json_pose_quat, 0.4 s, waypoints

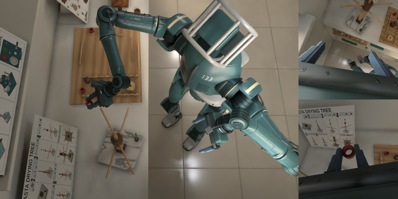R 553 -225 350, 71 -30 -64, -39 -92 0, 30. L 313 218 474, 46 -27 -85, -52 -85 -1, 110. Base. Camera 652 295 1614, -24 -26 -94, -76 65 1
{"right": {"position": [0.553, -0.225, 0.350], "rotation": [0.084, 0.886, -0.183, 0.418], "gripper": 0.030}, "left": {"position": [0.313, 0.218, 0.474], "rotation": [0.070, 0.925, -0.262, 0.267], "gripper": 0.110}, "base": [0.000, 0.000, 0.000]}

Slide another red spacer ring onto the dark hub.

{"right": {"position": [0.553, -0.111, 0.393], "rotation": [-0.009, 0.904, 0.019, 0.426], "gripper": 0.000}}
